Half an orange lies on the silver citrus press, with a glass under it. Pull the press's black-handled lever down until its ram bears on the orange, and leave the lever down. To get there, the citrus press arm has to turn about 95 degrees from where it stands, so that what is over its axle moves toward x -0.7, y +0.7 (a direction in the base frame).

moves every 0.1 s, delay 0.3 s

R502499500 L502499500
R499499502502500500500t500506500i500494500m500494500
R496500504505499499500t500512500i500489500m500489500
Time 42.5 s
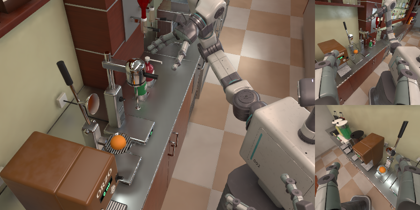C546 R504645448431553451450513586126t500425646i512574647m488574647e561691527 L556644325463532587592500539126t500575645i512426647m488426647e608712257

R488502507510498498500t500511500i500489500m500489500
R479504510514497498500t500509499i500490499m500490499 L502499499
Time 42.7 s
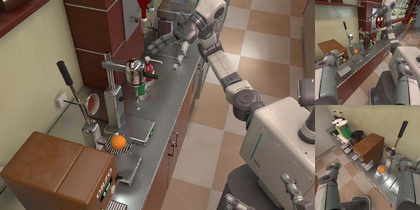C546 R504645449431553452450512586126t500426646i512572647m488572647e561691527 L556644325463532587592500539126t500575645i512426647m488426647e608712257

R470505511517496498500t500507500i500489500m500489500
R465504509517495499500t500506500i500489500m500489500
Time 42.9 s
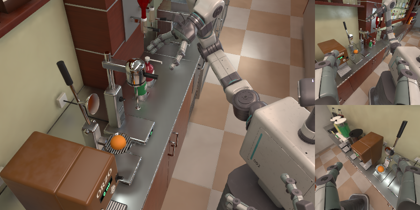C546 R501646450432558454449508586111t500435646i512563647m488563647e561689527 L556644325463532587592500539126t500575645i512426647m488426647e608712257

R460504507516494499500t500506500i500488500m500488500
R456503506516493500500t500506500i500489500m500489500
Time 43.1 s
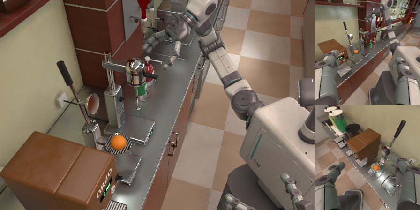C546 R494647453434564460446498584100t500440646i512558647m488558647e564683526 L556644325463532587592500539126t500575645i512426647m488426647e608712257

R452502505516493500500t500507500i500496500m500496500
R451502503515493500500t500508500i500496500m500496500
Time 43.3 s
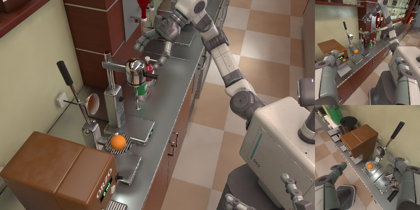C546 R488648454436568464443490582092t500443646i512552647m488552647e565679526 L556644325463532587592500539126t500575645i512426647m488426647e608712257

R450502502515493500500i500500499m500500499
R451501502516494500500i500493499m500493499
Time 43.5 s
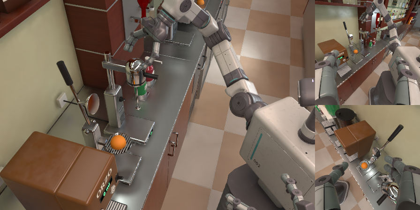C546 R478649456438573469439481577082t500446646i512546647m488546647e565671523 L556644325463532587592500539126t500575645i512426647m488426647e608712257

R450501502516494500500t500499500i500499500m500499500
R451501501516495501500t500499500i500499501m500499501
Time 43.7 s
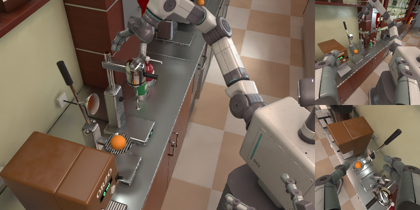C546 R467650456441576475435473571077t500451646i512545647m488545647e563662518 L556644325463532587592500539126t500575645i512426647m488426647e608712257

R451501502517495500500t500510499i500494500m500494500
R452502503517495500500t500503500i500501500m500501500
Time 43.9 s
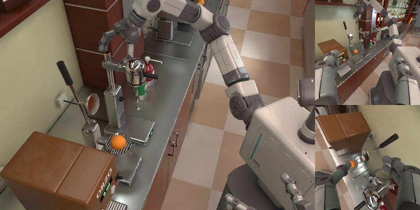C546 R456651457442580481431465564072t500453646i512542646m488542646e559655511 L556644325463532587592500539126t500575645i512426647m488426647e608712257

R453504503517496500500t500504500i500498500m500498500
R454506504517496500500t500498500i500504500m500504500
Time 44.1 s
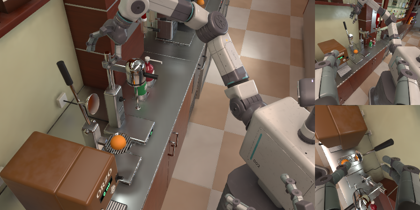C546 R445652457443581489429458556073t500452646i512543647m488543647e554649504 L556644325463532587592500539126t500575645i512426647m488426647e608712257

R457508505517496500500
R460511507516496501500e465510465
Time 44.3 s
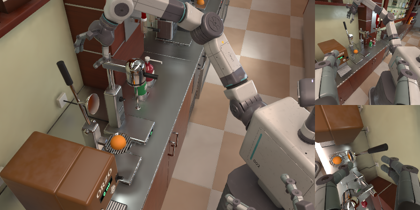C546 R431653458444583499426451546067t500457646i512541647m488541647e544644490 L556644325463532587592500539126t500575645i512426647m488426647e608712257

R468512507514497501500e471514473
R478511508510498500500
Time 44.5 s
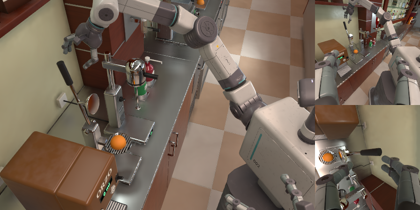C546 R421655459445583507424446537069t500456646i512542647m488542647e536644480 L556644325463532587592500539126t500575645i512426647m488426647e608712257

R490505505505499501500
R498501502502500501500
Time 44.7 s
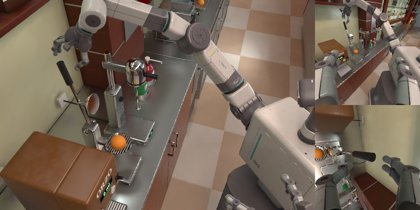C546 R415657460445582513423443530070t500456646i512543646m488543646e533645477 L556644325463532587592500539126t500575645i512426647m488426647e608712257

hold
R503498500
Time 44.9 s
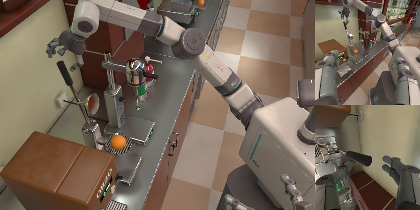C546 R410660461445581518423442525070t500456646i512543646m488543646e528648472 L555644325463532587592500539126t500575645i512426647m488426647e608712257

Rt500501500i500499500m500499500
R502501499t500506500i500494500m500494500
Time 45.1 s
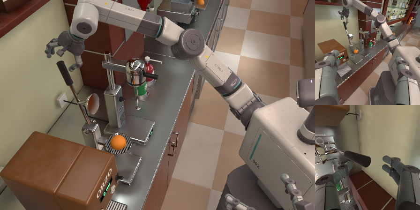C546 R410660461444581518423441525070t500456646i512543646m488543646e528648472 L556644325463532587592500539126t500575645i512426647m488426647e608712257

R502504498t500511500i500489500m500489500
R502508498t500507500i500494500m500494500
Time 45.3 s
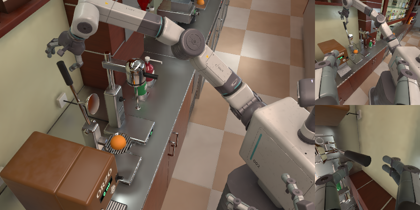C546 R410660461444581518423441525070t500456645i512543646m488543646e528648472 L556644325463532587592500539126t500575645i512426647m488426647e608712257

R502510498t500501500i500499500m500499500
R503510498t500503500i500497500m500497500
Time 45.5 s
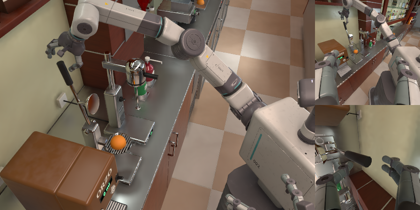C546 R410661461444581518423441525064t500459646i512540646m488540646e528648472 L556644325463532587592500539126t500575645i512426647m488426647e608712257

R505509498t500510498i500492499m500492499
R509506498t500503500i500497500m500497500
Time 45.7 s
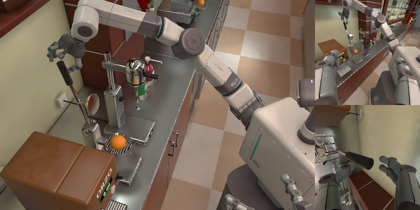C546 R410663461444581518423441525054t500464646i512535647m488535647e528648473 L556644325463532587592500539126t500575645i512426647m488426647e608712257

R515503496t500506499i500495499m500495499
R523499493t500497501i500501501m500501501
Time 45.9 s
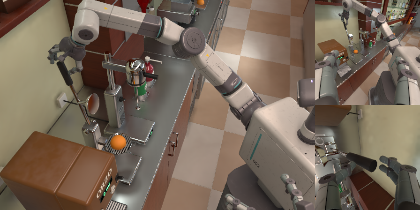C546 R411666460444581518423441525049t500467645i512533646m488533646e529648475 L556644325463532587592500539126t500575645i512426647m488426647e608712257

R530497490
R537497488
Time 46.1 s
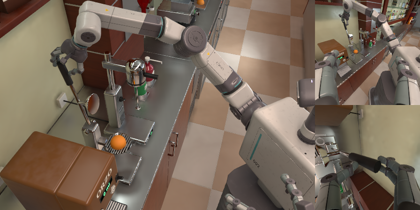C546 R413667459444581518423441525045t500469645i512532646m488531646e531647478 L556644325463532587592500539126t500575645i512426647m488426647e608712257

R545499485500500500500i500499500
R549502484
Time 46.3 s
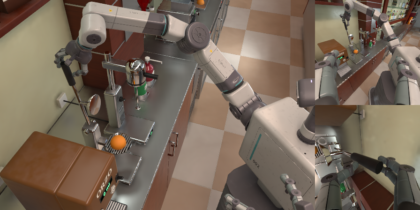C546 R418667458444581518423441525047t500468645i512533647m488531647e536645482 L556644325463532587592500539126t500575645i512426647m488426647e608712257

R550506484i500498500
R547509484500500500500i500498500
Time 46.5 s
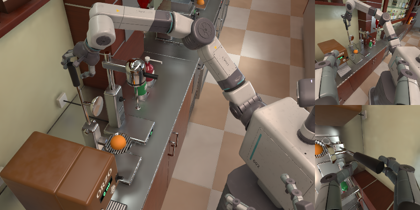C546 R427667455444580518424441525048t500467646i512534647m488532647e541644487 L556644325463532587592500539126t500575645i512426647m488426647e608712257

R546513484
R544516485
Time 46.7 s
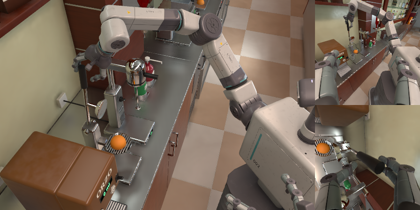C546 R438668451443580518424440525048t500467646i512533647m488532647e547643492 L556644325463532587592500539126t500575645i512426647m488426647e608712257

R543519486e514504515
R542523486e512506514
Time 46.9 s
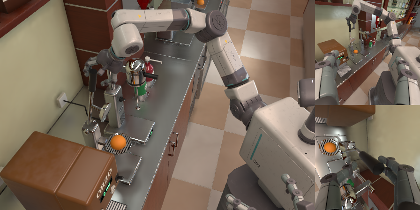C546 R448671448443580518424440525048t500467646i512532647m488532647e553643496 L556644325463532587592500539126t500575645i512426647m488426647e608712257

R540524487500501500500e511505512
R539528487
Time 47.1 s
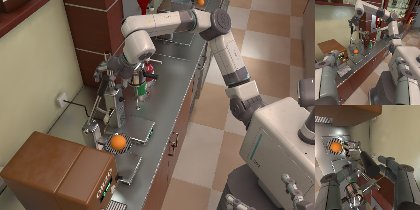C546 R455675446443580518424440525047t500467646i512532647m488532647e555643498 L556644325463532587592500539126t500575645i512426647m488426647e608712257

R537530488
R534533489
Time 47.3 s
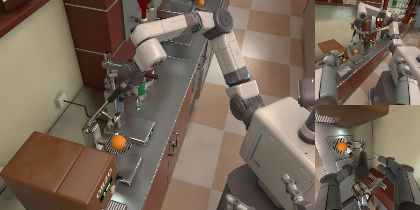C546 R465681442443580519424440525049t500466646i512532647m488532647e559645503 L556644325463532587592500539126t500575645i512426647m488426647e608712257

R532535490t500502499
R530537491
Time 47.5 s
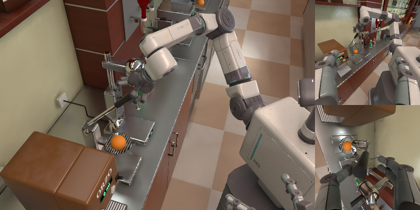C546 R473688440442580519425439525049t500466646i512532647m488532647e561646505 L556644325463532587592500539126t500575645i512426647m488426647e608712257

R527539491
R524540492
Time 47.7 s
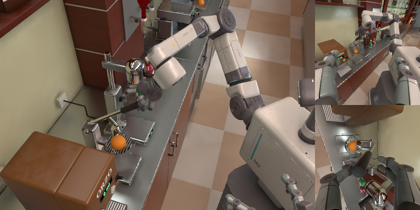C546 R478694438442580519425439525049t500466646i512532647m488532647e562647506 L556644325463532587592500539126t500575645i512426647m488426647e608712257

R521540493
R517538495t500501500
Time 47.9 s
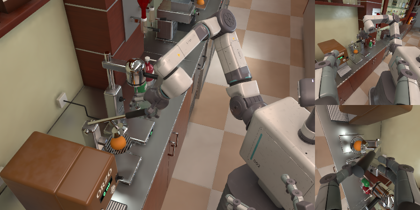C546 R484703436443580519425439525048t500467645i512532647m488532647e562648507 L556644325463532587592500539126t500575645i512426647m488426647e608712257

R513532497
R509525498
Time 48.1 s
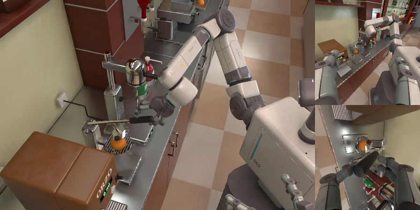C546 R490714434443580519425440526048t500467645i512532647m488532647e561648507 L556644325463532587592500539126t500575645i512426647m488426647e608712257

R507520498
R505515499500499500500
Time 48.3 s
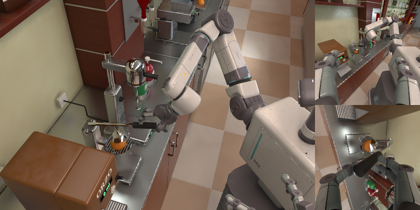C546 R492721433443580519425440526048t500467645i512532647m488532647e559648506 L556644325463532587592500539126t500575645i512426647m488426647e608712257

R504510500
R503507500500500500500
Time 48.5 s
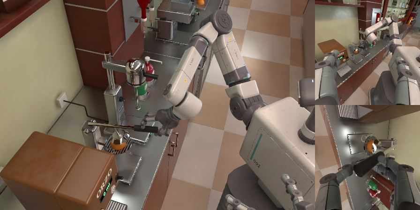C546 R493725433443580519424440526048t500467645i512532647m488532647e558648506 L556644325463532587592500539126t500575645i512426647m488426647e608712257

R502505500t500502501
hold
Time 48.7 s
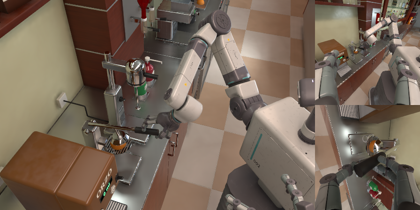C546 R494729433442580519424439525048t500467645i512532647m488532647e556648505 L556644325463532587592500539126t500575645i512426647m488426647e608712257

Ri500500499
Rt500501500i500499499
